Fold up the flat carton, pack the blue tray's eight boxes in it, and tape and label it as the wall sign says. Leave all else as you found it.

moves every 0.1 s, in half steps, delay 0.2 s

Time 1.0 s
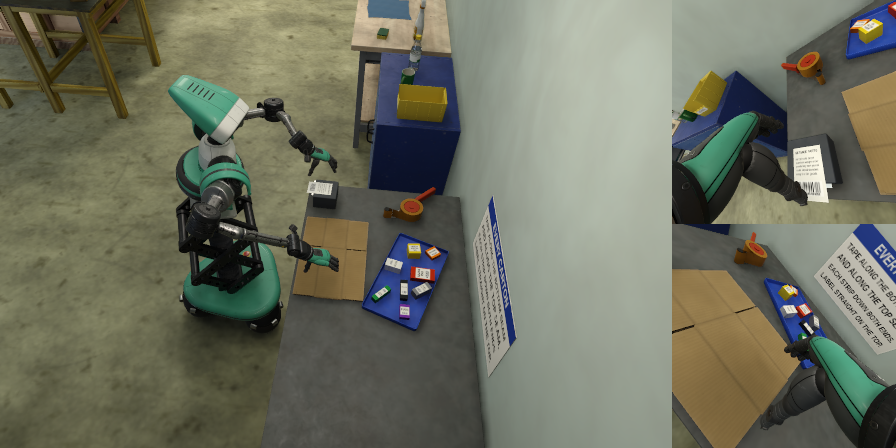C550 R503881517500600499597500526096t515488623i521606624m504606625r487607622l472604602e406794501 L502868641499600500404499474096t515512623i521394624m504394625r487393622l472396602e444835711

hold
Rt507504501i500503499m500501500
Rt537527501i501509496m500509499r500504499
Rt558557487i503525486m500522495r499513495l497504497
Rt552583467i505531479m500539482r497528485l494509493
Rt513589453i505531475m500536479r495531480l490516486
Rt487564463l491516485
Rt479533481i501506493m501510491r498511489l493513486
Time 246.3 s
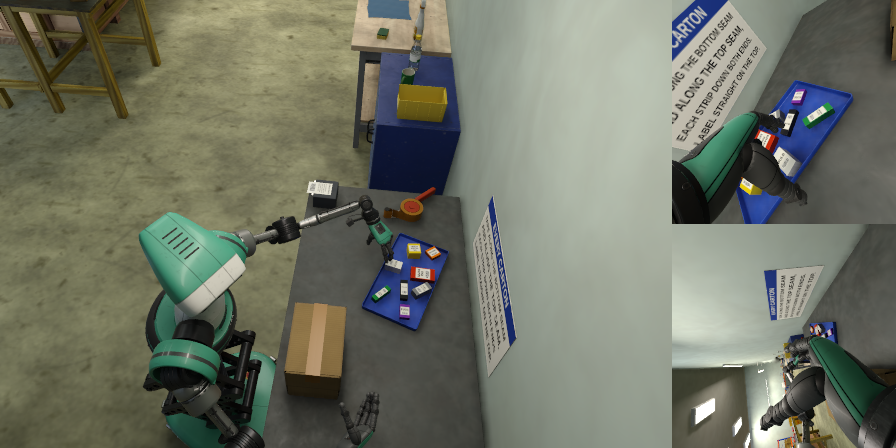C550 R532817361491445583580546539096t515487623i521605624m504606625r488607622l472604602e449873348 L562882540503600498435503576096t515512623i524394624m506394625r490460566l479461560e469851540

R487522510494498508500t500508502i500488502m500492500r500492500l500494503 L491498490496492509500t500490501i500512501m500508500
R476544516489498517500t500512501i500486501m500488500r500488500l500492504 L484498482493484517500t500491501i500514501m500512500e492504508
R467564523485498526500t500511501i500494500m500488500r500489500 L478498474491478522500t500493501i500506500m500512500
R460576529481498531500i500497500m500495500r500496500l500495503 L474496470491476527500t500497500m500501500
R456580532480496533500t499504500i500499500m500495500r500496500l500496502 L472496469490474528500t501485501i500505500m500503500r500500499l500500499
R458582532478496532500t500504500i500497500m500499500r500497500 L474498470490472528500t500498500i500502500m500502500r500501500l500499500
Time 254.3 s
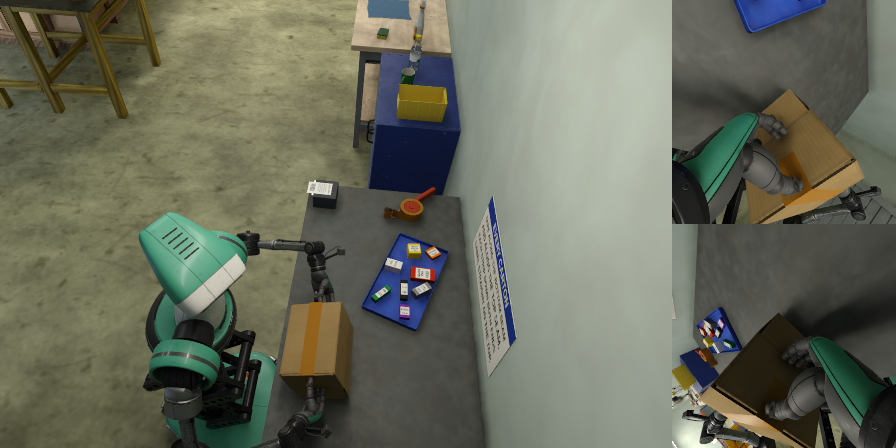C550 R502870392507501600543590496072t514504625i520591625m504591625r488591622l472593608e410885340 L507869466493501400456410502072t515497625i524410625m506410625r490460566l478461560e427881545

R495490511500500459500 L495492491497500460500m500498500
R495494511499500461500 L494496493497500460500
R495498511499498461500 L492502492495500461500
R495502511499498461500m500497500 L493506491497498462500t501499501
R494506510500498459500 L493510491497498460500
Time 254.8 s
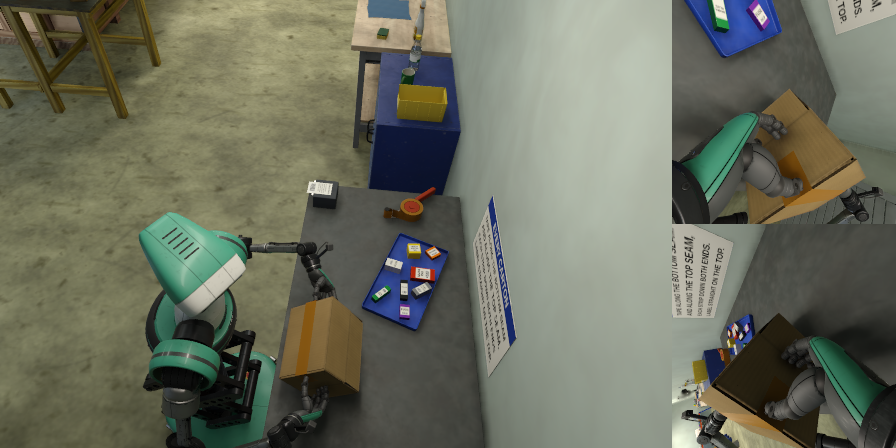C550 R501868393508502600574567493073t515503624i521590626m504592625r488591622l472593608e402889346 L506867466493500400426433505072t515497624i524410625m506410625r490460566l478461560e418886542

R494510510500498459500 L495514491497500460500
R493516512499498461500m500496501 L494520493497500460500
R493520512499498461500 L492524492499498461500
R494524510499498461500i499500500 L493528491499498461500t501496501
R494528510497498460500 L493532491498498462500
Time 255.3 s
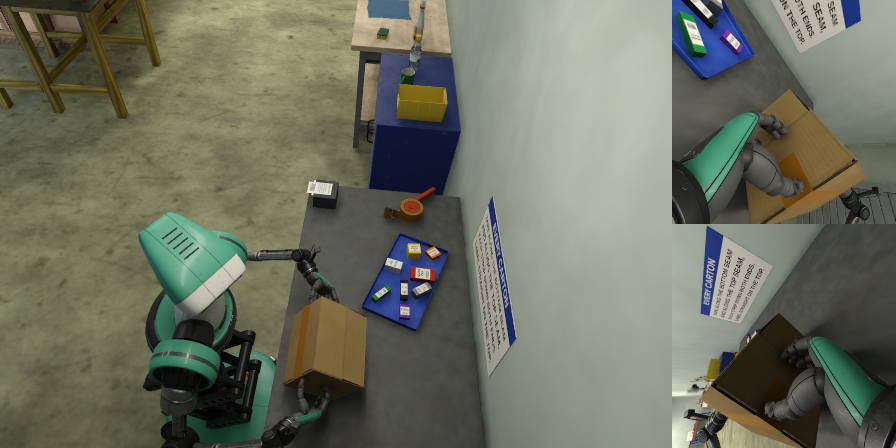C550 R500872393508501600592538492073t515503624i521590626m503591625r488591622l472593608e394894356 L505871466493500400408462506075t515500624i524410625m506410625r490460566l478461560e407890534

R494534510497498460500 L493538491497498462500
R495538513497498460500 L493542491497498460500t500494500i500502500m500501500r500500499l501500499
R495544513498498462500m501496500 L493546491499498461500t500488500i500505500m500505500r500500497l501500498
R494546510498498462500t500501500 L493548491498498462500t501481500i499508500m500509499l501500497
R494542510498498469500i501500500 L494544489497498471500t501479500i499508500r500500497
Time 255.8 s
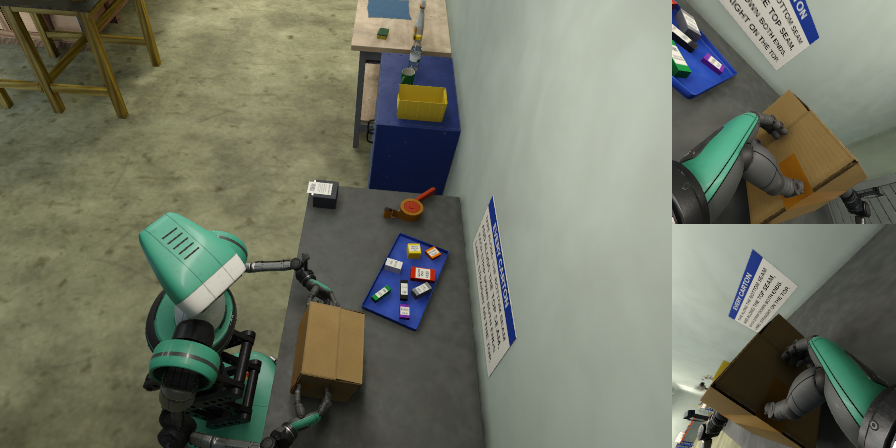C550 R499881393509501600599508491073t515502624i520590625m503590625r488591622l472593608e390897368 L504880466493500400401492507074t515500624i524412625m506410625r490460565l479461559e400895523

R495530511498496478500m501496501 L496532490498498480500t501499500i500495500m500496500r500500502l500500501
R496516514499496487500 L498518490501496487500r500500502
Rm501494501 Lt501505500m500493501
L499502491501496498500r500500501l500500501
Lt502498501m500497501
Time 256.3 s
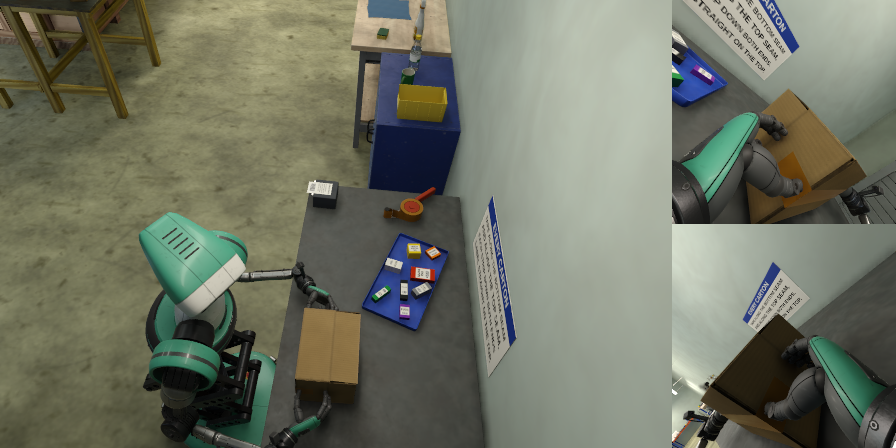C550 R498887393509500600599491491073t515502624i521590625m504590625r488591622l472593608e391899374 L503887466493500400401509507074t514499624i524410625m506412625r490460565l479461559e399897515

Rt500503500 Lt502496501
R497502512 L498502490t502495501m500496501
R497506512e496498494 L498506490t502494501m500496501
R497510512t500504501e494496489 L498510490m500496501
R499510513e495496485 L499512491t502493501e497498501
R499510513e495496487 L499512491t502493500m500496500e496496509
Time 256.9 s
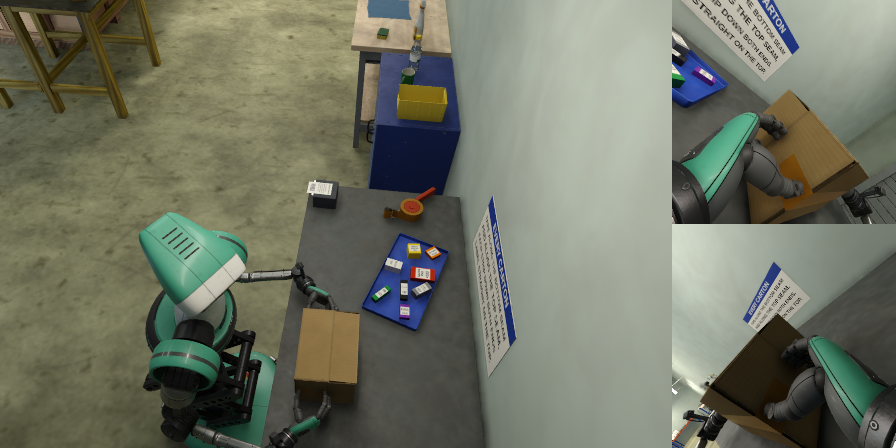C550 R498888393509500600599491491073t515502624i521590625m504590625r488591622l472593608e390898372 L503887466493500400401509506075t514500624i524410625m506411625r490460566l479461560e398897515

R499510513m500496501e495496487 L498512488t503492500e497496512
R497512512t499504500e495496487 L498512488e495498507
R500498500500500500500e500500500 L500498500500500500500e500500500
Lt501492501
Rt500501500 Lm500501500
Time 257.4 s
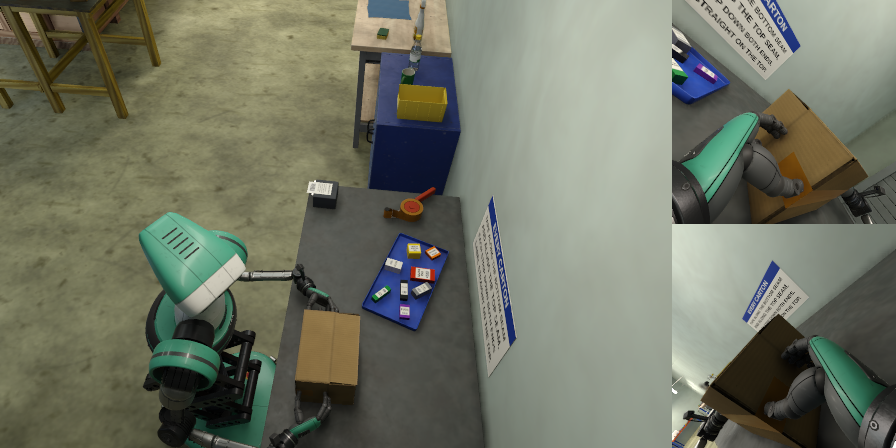C550 R498891393509500600599491491072t515503625i521590625m504591625r488591622l472593608e389898369 L503890466493500400401509507075t516498624i524410625m507407625r490460566l479461560e399896518

Rt500498500m500501500 Lt499502500m500503500
Rm500502500 Lt498503500
Rm500503500 Lt497503500
Lt497504500
R499500493m499503500 L499502508
R498500480t501499500m499503500 L500502522t498503500
R497498471 L502498531
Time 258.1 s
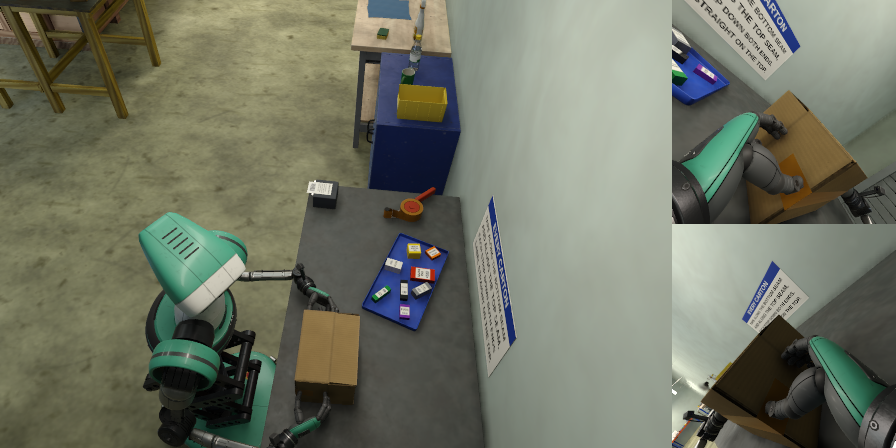C550 R498890393509500600599491491070t515504625i521590625m504588626r488591622l472593608e389898370 L503889467493500400401509507071t515495625i524410625m506409625r490460566l479461560e399896517

R497496471 L503494529t501500500
R500496480 L503496519
Rm500499500
L499500502
hold
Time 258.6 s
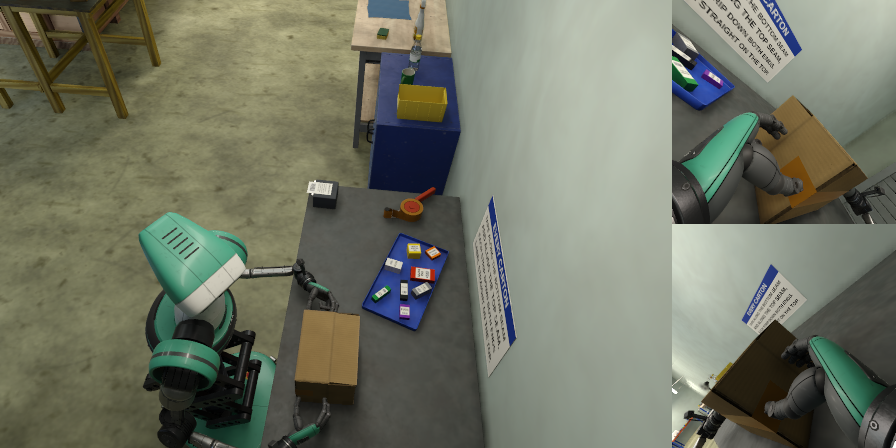C550 R498889387509500600599491491072t515504625i521590625m504591626r488591622l472593608e390897368 L503889472493500400401509507073t515497625i524410625m506409625r490460566l479461560e399896519

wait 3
R500502500
hold
R500500500
hold
hold
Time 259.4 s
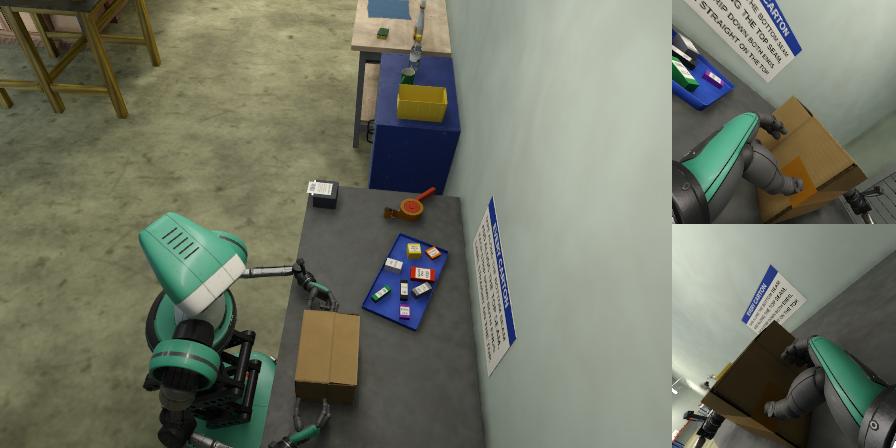C550 R498890387509500600599491491072t515504625i521590625m504590626r488591622l472593608e390897368 L503889472493500400401509507072t515497625i524410625m506409625r490460566l479461560e399896519

R500500500504500528500t500495500i500504500m500505500r500504500l500503499 L500498500502500527500t500505500i500495500m500495500
R500500500506500559500t500490500i500510500m500510500r500509500l500507497 L501498503504500558500t500510500i500490500m500490500
R497498501507500583500t500487499i499510500m500514500r500513500l500508496 L499498502507500583500t500513499i500488500m500487500
R499498502508500594500l500508496 L500498500506500594500
R500500500510500600500i500505499 L502498501506500600500i500496500
R502502501510500602500 L504498502507500603500
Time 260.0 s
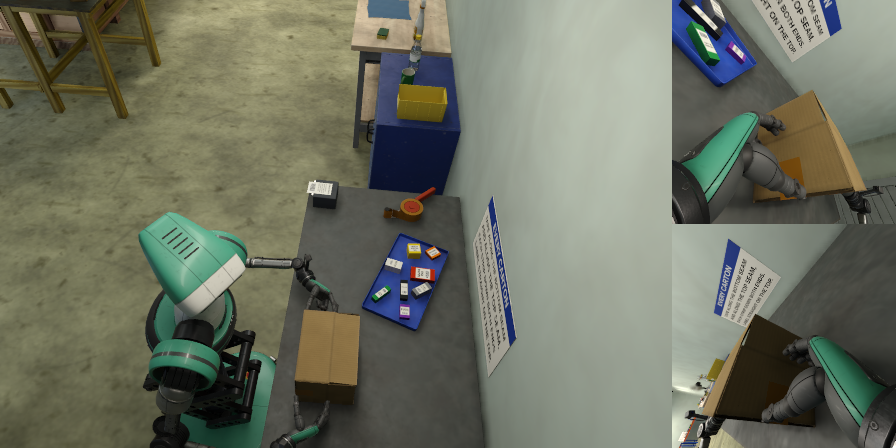C550 R498890387508500600587549493096t515490624i521601625m503604626r488604622l472600604e387891352 L503889472493500400413451506096t515510624i524397625m506396626r490460566l479461560e401887537

R500500500509500603500 L504498500506500604500
R501500498510500602500 L503498499507500603500
R501500498507500592500e575462451 L502498501507500592500
R505500498506500578500 L504498502507500577500
R523502497504498558500 L524504499505500556500
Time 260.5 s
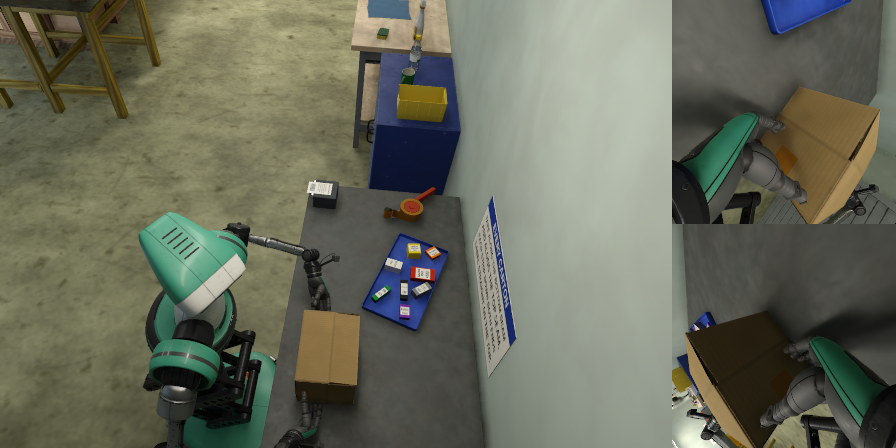C550 R498890387508500600520598498096t515490624i521604625m504605626r488605622l472603603e402878333 L503889473493500400480402501096t515510624i524398625m506396625r490460566l479461560e421874553

R539504495502496538500 L543510496503502538500
R533504499499498517500 L536508496502502520500
R515502500500500506500
hold
hold
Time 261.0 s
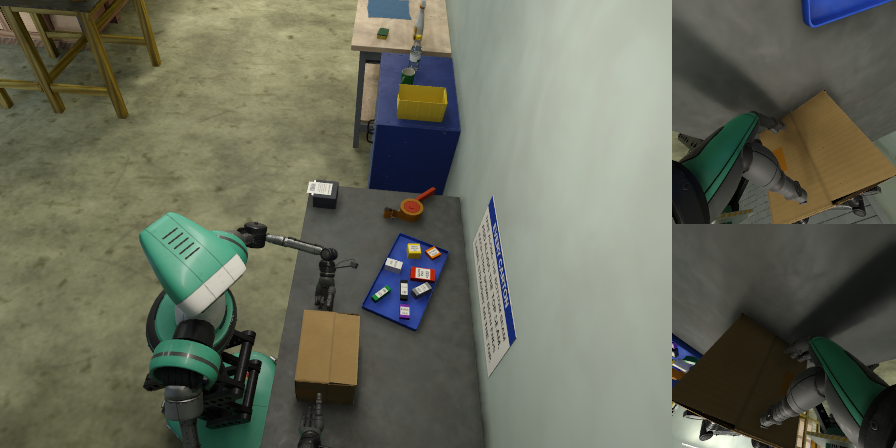C550 R504891386507501600496600499096t515490624i521604625m504605626r488605622l472603603e416876331 L510891472493501400504400499096t515510624i524398625m506396625r490460566l479461560e435873551

hold
L502500501
L504502502
hold
hold
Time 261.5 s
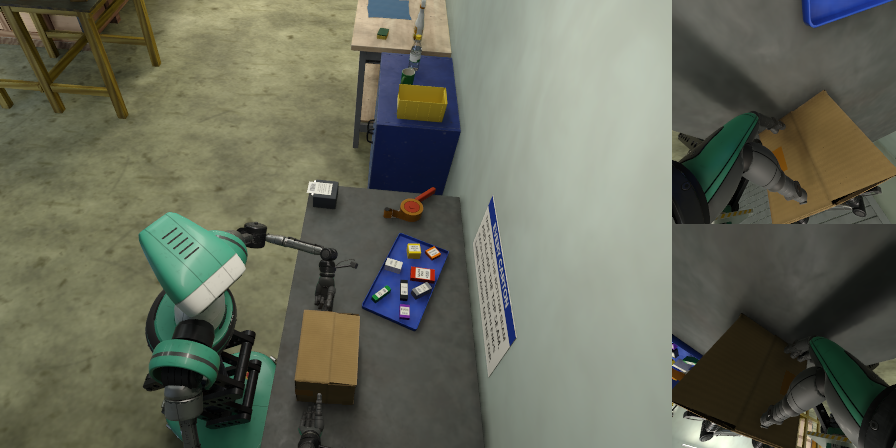C550 R504891386507501600496600499096t515490624i521604625m504605626r488605622l472603603e416876332 L510891473493501400504400499096t515510624i524398625m506396625r490460566l479461560e435873551

L499500502
hold
hold
R500498504 L500498496
R502498512500498500500 L498498488500498500500
R502500516 L497500481
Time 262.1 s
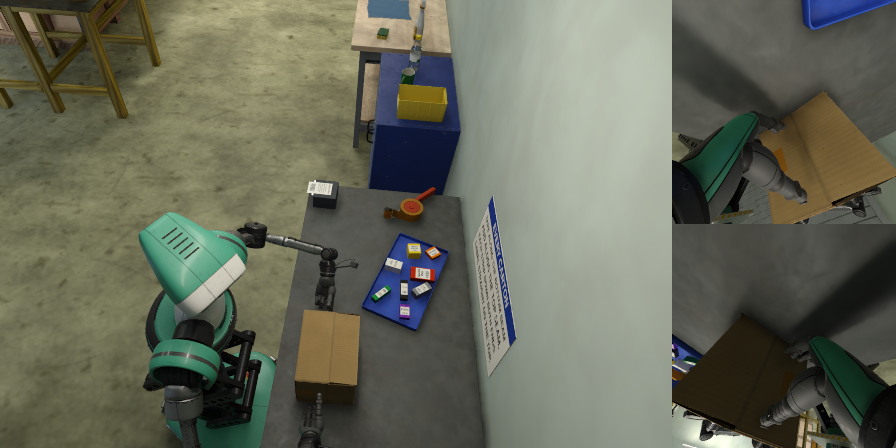C550 R504890387507501600496600499096t515490624i521604625m504605626r488605622l472603603e416876332 L510891472493501400504400499096t515510624i524398625m506396625r490460566l479461560e435873551

R502500516 L494500482
R502498512 L497498486
R501498507 L499498493
R500500504 L500500494
R500500506 L499500493
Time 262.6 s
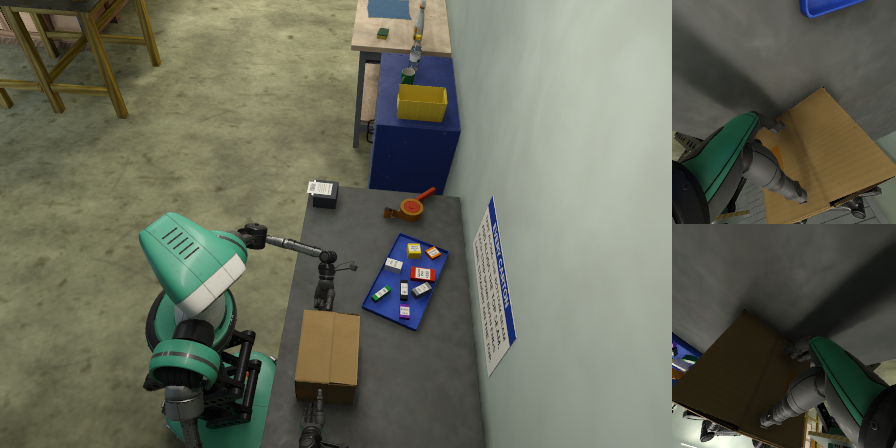C550 R504890390506501600496600499096t515490624i521604625m504605626r488605622l472603603e417877332 L509891469494501400504400499096t515510624i524398625m506396625r490460566l479461560e435874550

R499500508 L499500493
R501498509 L499500493
R501498507 L499500493
R501498507 L499498493
R500500506 L500498494
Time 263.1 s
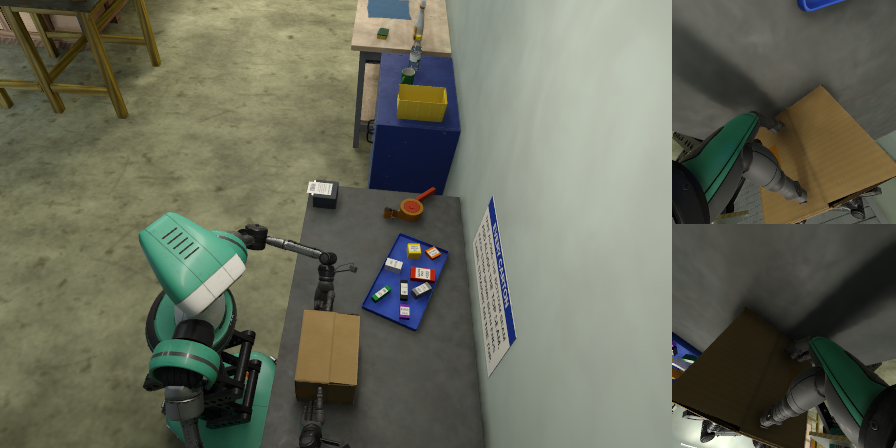C550 R505890391506501600496600499096t515490624i521604625m504605626r488605622l472603603e418877333 L509891467494501400504400499096t515510624i524398625m506396625r490460566l479461560e435874549

R499500508 L499500493
L499500493
hold
R500500504
hold
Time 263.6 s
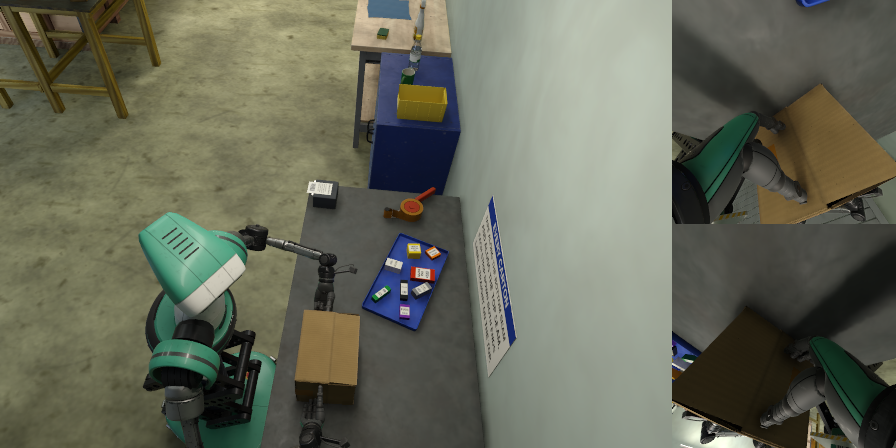C550 R504890392506502600496600498096t515489624i521604625m504604625r488605622l472603603e418877333 L509891466494502400504400498096t515510624i524398625m506396625r490460566l479461560e436875549

Rm501500500 Lm500499500
R500500506
L499500493
R501500509t499500500
L499498491
R501500509
Rt499501500 Lm500499501
hold
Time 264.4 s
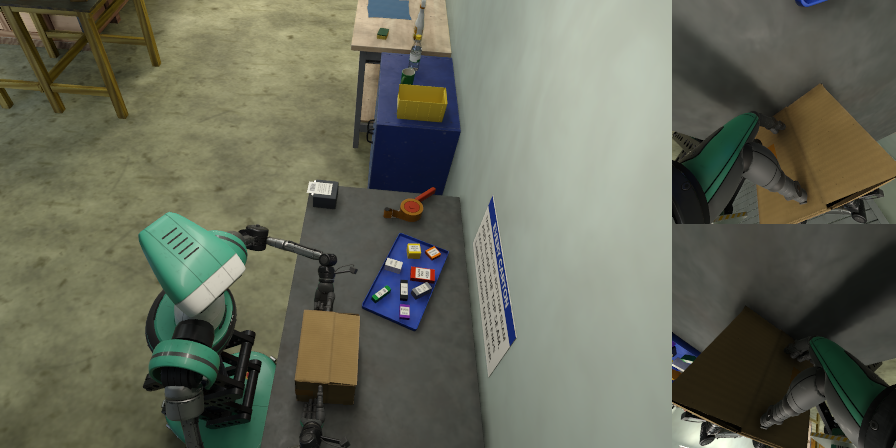C550 R505890392506502600496600498096t515489623i521604625m504604625r488605622l472603603e418877333 L509891466494502400504400497096t515510624i524398625m506396624r490460566l479461560e436875549

hold
hold
R500496511502498496500 L497498492496498498500m501499501
R498492510500498494500t500502500 L497492492496498494500
R498482510500500485500 L497482492497500486500
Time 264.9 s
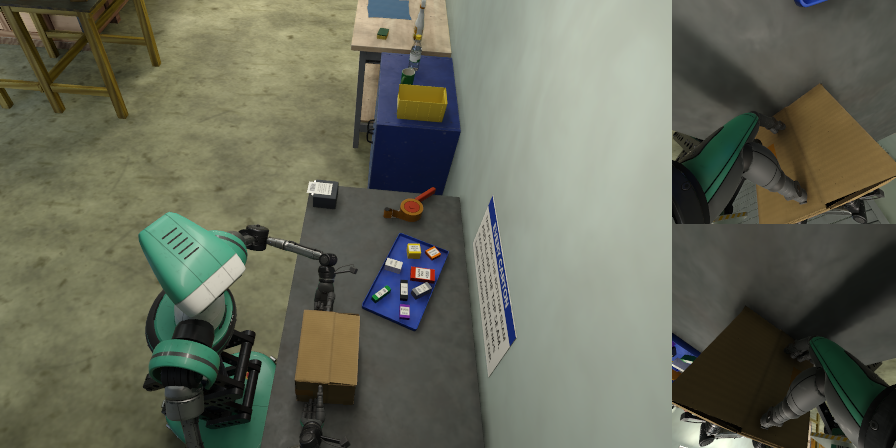C550 R505890392506502600496600498096t515489623i521604625m504604625r488605622l472603603e418877333 L509891466494503400504400497096t515510624i524398625m506396625r490460566l479461560e436874549

R496470509498500473500t499502500 L497468492496502474500
R494462510499498467500m500499501 L495462491497502466500m501501501
R492460510498496462500 L492460492497502462500
R492464510497496460500t500502500m500498501 L490464492497504462500t501502499
R492470510497496460500t501504500 L490470492497506460500m500501501
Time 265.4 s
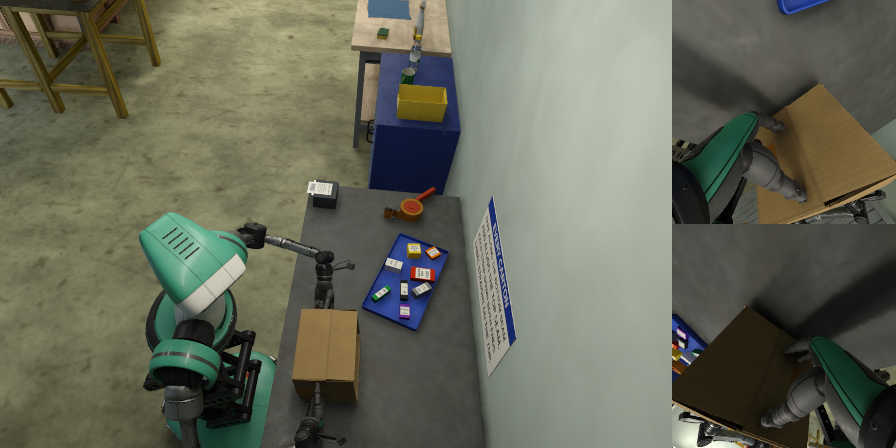C550 R504884393505503600518598496096t514490623i521604625m504606625r488605622l472603603e414877332 L509884466493503400481402498096t515510624i524398625m507394625r490460566l479461560e432873552

R490478509497496462500m500496501 L491478490497506460500
R489484511495496461500t502503501 L490484492499506461500t501501500m499502501
R489490511493494460500t502504501 L490488492499506461500
R489494511493494460500m500494501 L490492492502508460500t501500500
R489496511493494460500 L490498492502508460500m500501500
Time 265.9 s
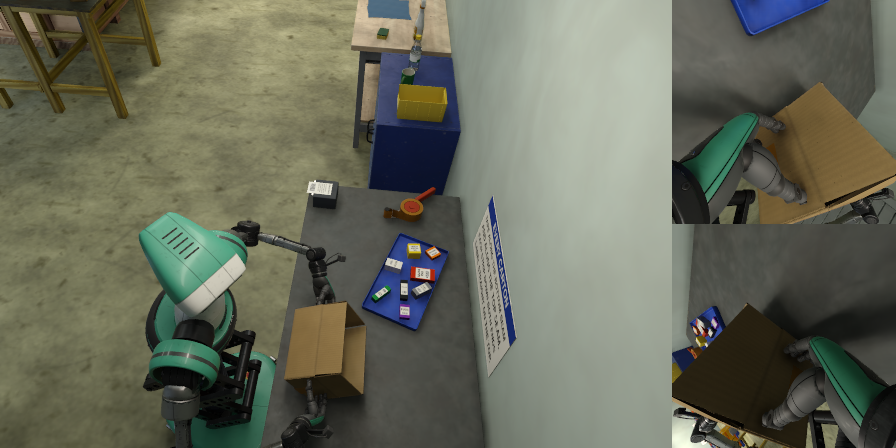C550 R502879393503505600547588494096t514490622i521604625m504607625r488605622l472603603e406878333 L507879466490505401452412500096t514511623i524398625m507396626r490460566l479461560e425873553

R489500511493496460500 L490500492501506461500
R487502510492496462500t503505501m500494501 L489504491503506462500t502498500
R487506510490496461500t503505501 L488506493504506460500m500499500
R487510510490498461500t503505501m500494501 L488510493504506458500t503496501
R486514512490498461500t503504501 L488514493504504460500t503495501m500499499
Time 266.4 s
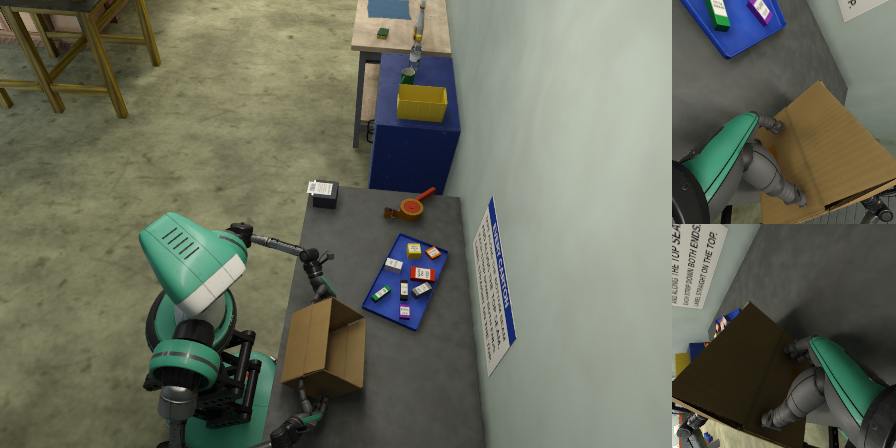C550 R499879393501511599574567492096t514490622i521605624m504605625r488605622l472603603e397882337 L505880466486511402426433503096t514513622i524398625m506397626r490460566l479461560e418876551

R486516512490498461500t503504502m501496501 L488518493504502460500t503494501
R487518510490500461500m501497501 L488520493504500460500i500498499
R487522510490500461500 L488526493504498458500
R485528511493500460500t504503501 L488530493504498460500t504495501
R486532512493500460500t504502500 L488536493501498461500
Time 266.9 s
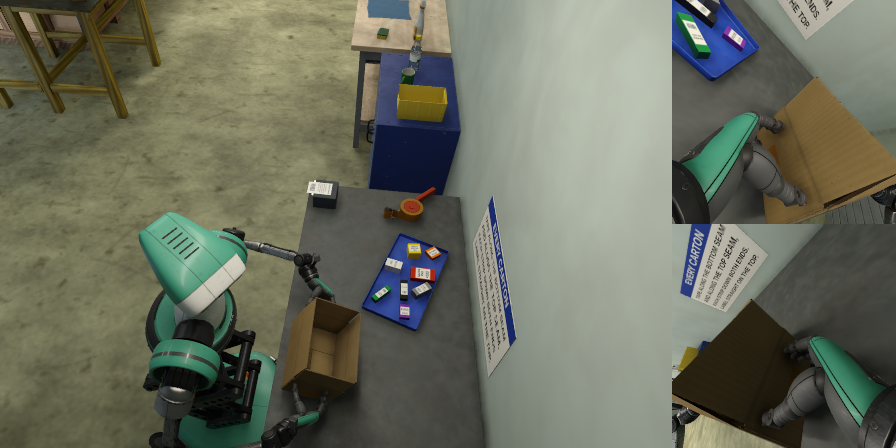C550 R496884393504518598592538489096t514491623i521605624m503603626r488605622l472603603e387886345 L503884466486517402408462506096t513511622i523398625m506396625r490460566l479461560e408881547

R487536510494502463500m501498500 L488538493501496461500t506495502
R490532509495502470500 L490536494501496468500
R492526510497502477500m501499500 L492526492500496478500i501496499
R496516509m501500500 L495516491501496487500t506495501i501495498
R499506508500502496500 Lt506495501i501494498
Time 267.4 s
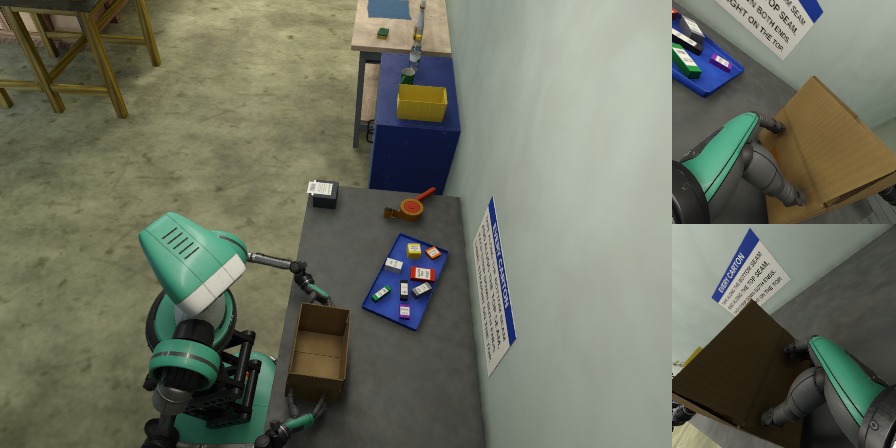C550 R494892393510521597599506488096t515492623i521605624m504602626r488605622l472603603e381890357 L501893466492521403400494507096t514512622i523399626m506396625r490460566l479461560e400887538

R501502509m501501500 L497502492
Rt504502501m501501500 Li501498499
Rm501502500 Lt506496501
Li500501500
Rm500502500
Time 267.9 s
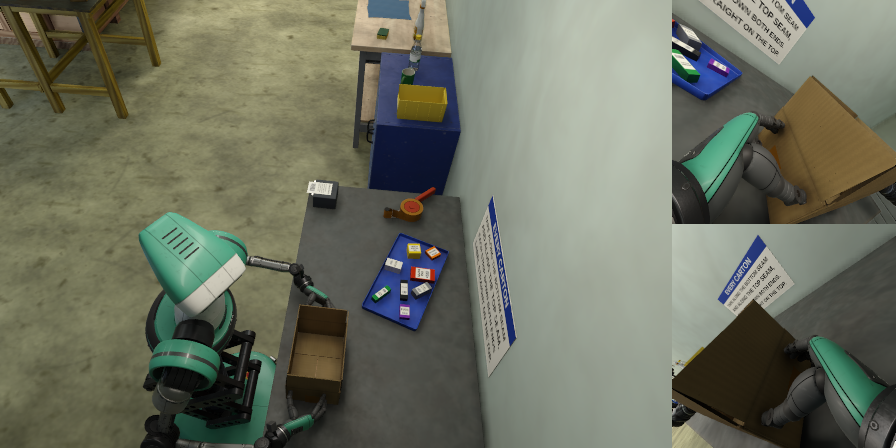C550 R494893393510521597599504488096t515491623i521605624m505602626r488605622l472603603e381891357 L501893466492521403400497507096t514511622i524397625m506396625r490460566l479461560e399887537

Rm500502500
R498502510 L497504492i500496499
R498506510 L497508492t506495501
R498510510m499502499 L498512490
R500512511 L499512491i500499499
R500498500500500500500 L500498500500500500500
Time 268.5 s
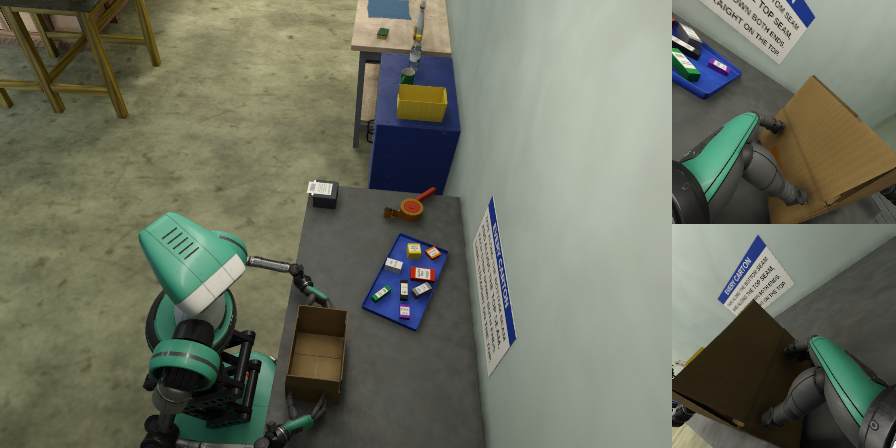C550 R493894393511521597599504488096t514490623i521604625m504605625r488605622l472603603e380891358 L501895466492521403400496507096t518512622i524396625m506396625r490460566l479461560e399887536

Lt502495501
Ri500499500m500499500 Lt500497501
Rt500499500 Lt497500501
Rt500499500m500499501
Rt500498499 Lt497499500
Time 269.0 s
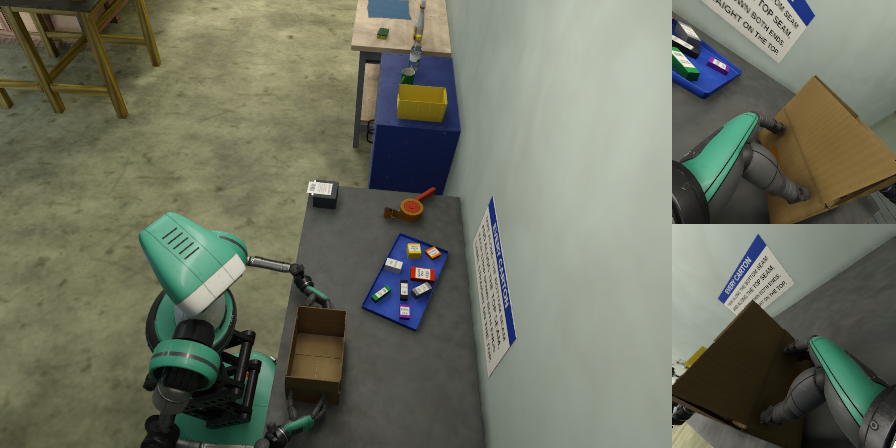C550 R493894393510521597599504489096t516492624i521604624m504605625r488605622l472603603e381891358 L501894466492521403400496508096t518508624i523400626m506396625r490460566l479461560e399887536

R501498498t500500499 L501500503t497498500
R497498486t500503500 L501500518
R496494468t500501501 L503496534t498500500
R495482450t499499501 L505480550t500503500
R495462444t499497500 L505460554
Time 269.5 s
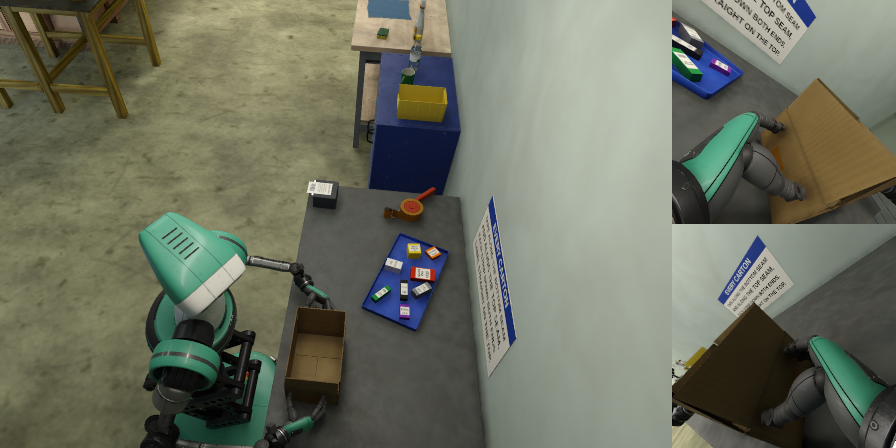C550 R493893389511521597599504488096t516492624i521604624m504605626r488605622l472603603e380890357 L501894471492521403400496507094t515507624i523400626m506396625r490460566l479461560e398887537

R497438455 L503436545
R498426473 L501426529t500501500
R498448488 L501448513
R499480497
L501496498
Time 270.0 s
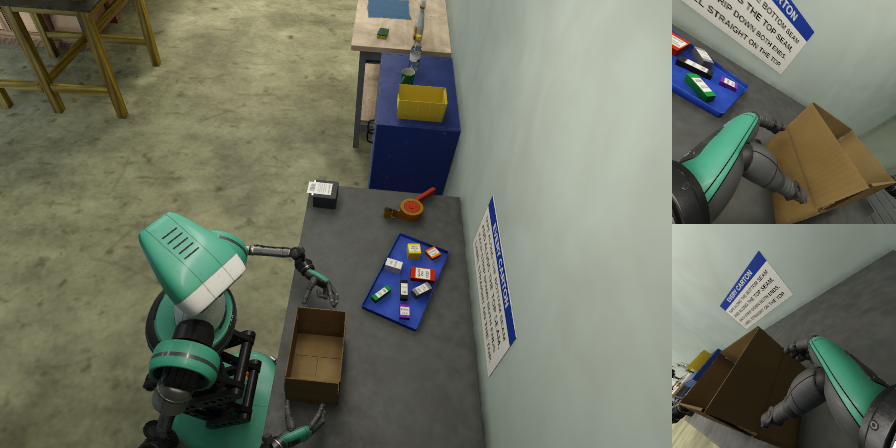C550 R492880381511521597599504488096t515490623i521604624m504605626r488605622l472603603e381887351 L502881479492522403400496507096t515511623i523400626m506396625r490460566l479461560e399882543

hold
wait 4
L498500499
hold
hold
L499498502
